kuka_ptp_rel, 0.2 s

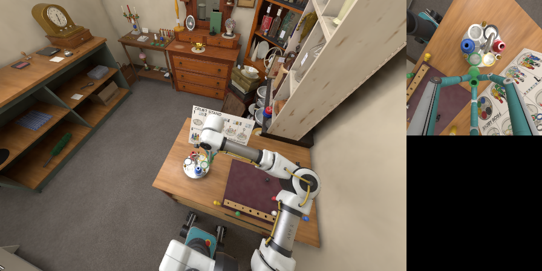R joints 119 11 -83 101 110 -97 81, 525 106 990, 0 0 -100, 98 19 0, 15, tips 0 -15 198, 11 7 199, -12 7 199. Torso joints 219. Base. Camera 194 22 1727, 51 20 -84, 37 -93 0

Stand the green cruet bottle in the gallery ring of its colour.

PTP_REL {A1 -0.36, A2 -1.66, A3 -0.49, A4 0.58, A5 -0.50, A6 1.20, A7 4.46}
GRIP(0.2)
